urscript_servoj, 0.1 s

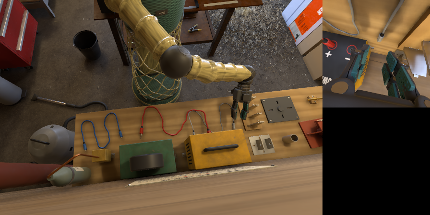R joints 90 -17 57 81 47 89 -50, 731 310 83, 79 -25 -56, 30 95 0, 40. Torso joints 787. Camera 890 -181 974, -33 9 -94, 25 97 0
servoj([1.5775, -0.2961, 0.9984, 1.4195, 0.8198, 1.5552, -0.8814])
rq_move(163)
set_torso([0.787])

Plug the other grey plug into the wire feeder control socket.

servoj([1.5745, -0.2959, 0.9945, 1.4145, 0.8171, 1.5498, -0.8820])
